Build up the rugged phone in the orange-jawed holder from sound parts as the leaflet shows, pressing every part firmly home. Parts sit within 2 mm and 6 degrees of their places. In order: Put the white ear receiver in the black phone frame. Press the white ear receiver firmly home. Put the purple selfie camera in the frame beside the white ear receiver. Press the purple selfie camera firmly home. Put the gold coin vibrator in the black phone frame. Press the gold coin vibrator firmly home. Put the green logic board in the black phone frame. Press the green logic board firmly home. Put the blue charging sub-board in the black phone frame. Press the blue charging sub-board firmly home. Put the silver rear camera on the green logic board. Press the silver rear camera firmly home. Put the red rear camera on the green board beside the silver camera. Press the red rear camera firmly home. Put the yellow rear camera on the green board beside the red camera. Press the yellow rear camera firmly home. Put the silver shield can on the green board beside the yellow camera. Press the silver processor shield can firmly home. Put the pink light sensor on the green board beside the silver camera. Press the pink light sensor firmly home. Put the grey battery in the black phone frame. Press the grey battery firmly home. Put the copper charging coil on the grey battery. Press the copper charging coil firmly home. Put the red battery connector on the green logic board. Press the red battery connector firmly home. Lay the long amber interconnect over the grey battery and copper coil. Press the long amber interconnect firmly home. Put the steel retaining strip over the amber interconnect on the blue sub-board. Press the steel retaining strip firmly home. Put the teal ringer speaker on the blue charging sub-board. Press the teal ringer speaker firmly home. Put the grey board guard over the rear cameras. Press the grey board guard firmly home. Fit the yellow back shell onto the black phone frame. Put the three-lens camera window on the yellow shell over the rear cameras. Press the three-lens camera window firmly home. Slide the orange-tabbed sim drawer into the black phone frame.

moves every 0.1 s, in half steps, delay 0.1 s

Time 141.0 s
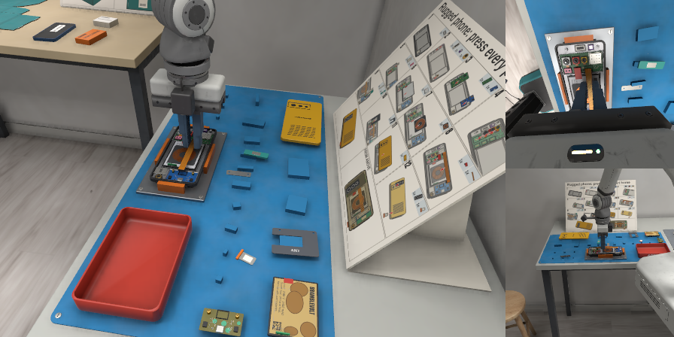C539 R479594384500600500599500486009e440456355

hold
hold
hold
R500500500
R502502501499500502500
R502504501
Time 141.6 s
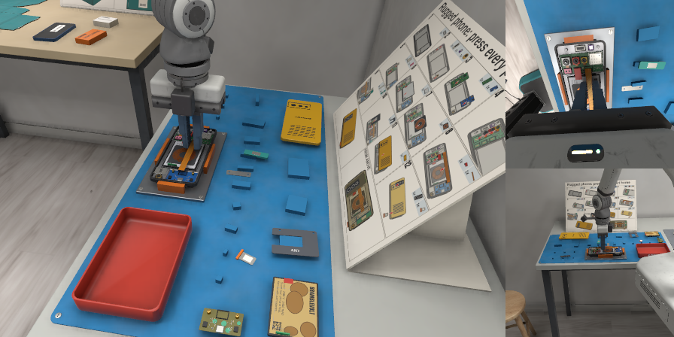C539 R480594384500600500599500486009e440456356

R502504501
R500502500
hold
R500500500
R500500500501500498505
hold
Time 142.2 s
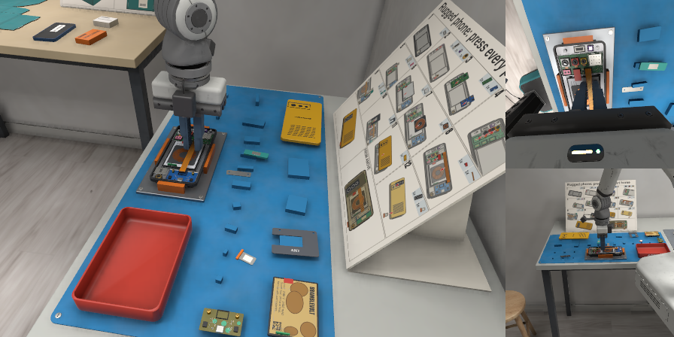C539 R480595384500600500599500486009e440456356

R500500500500500500500
hold
hold
R500496500
R500492500
